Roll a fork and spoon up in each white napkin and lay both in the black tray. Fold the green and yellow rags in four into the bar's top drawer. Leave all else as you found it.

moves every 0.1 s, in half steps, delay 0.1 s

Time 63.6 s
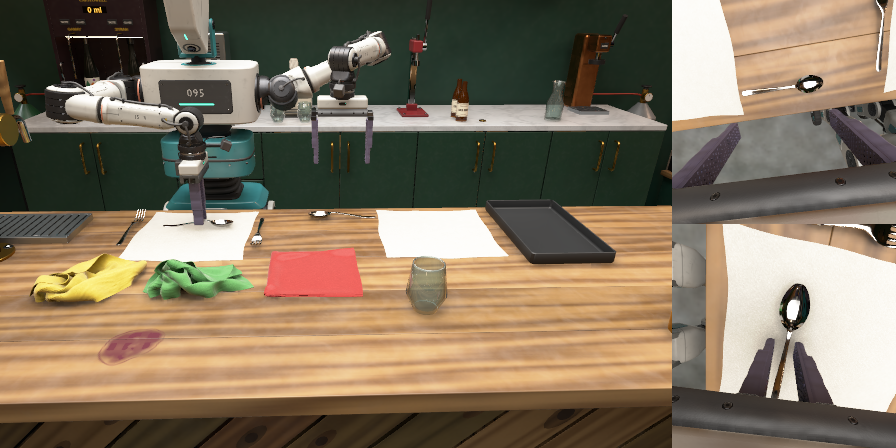C524 R412632553500600500506500400028e337557555 L506600577500600500400500497128e531531648

R496464500502488500500
R492478500502480500500
R488490498500472500500
R482496497500466500500e484492501
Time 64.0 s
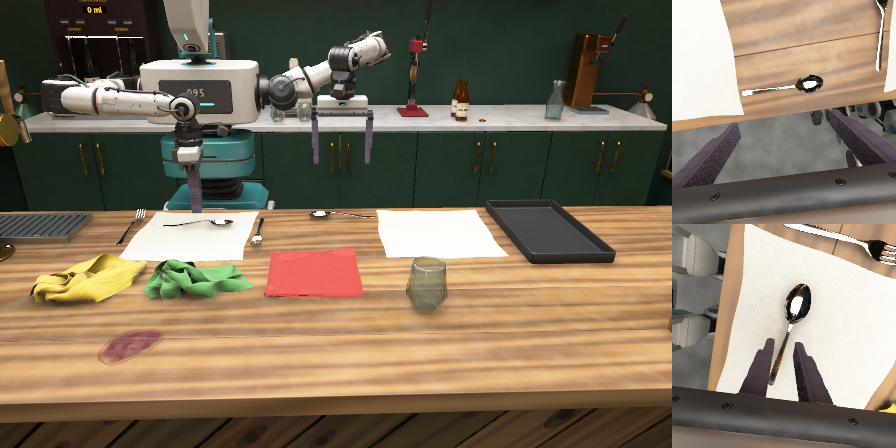C524 R410625553500600500519500402028e336554556 L506600577500600500400500497128e531531648

R476496497500466500500
R470496495500466500500
R464496495500466500500
R460496493500466500500
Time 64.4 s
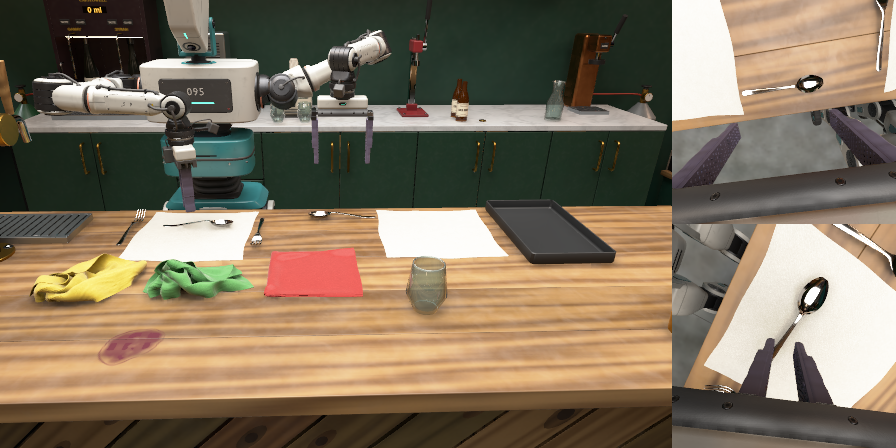C524 R405624552500600500544500410028e330553556 L506600577500600500400500497128e531530648

R456496492500466500500
R454496490500466502500
R452498490500466502500
R450498492500466500500
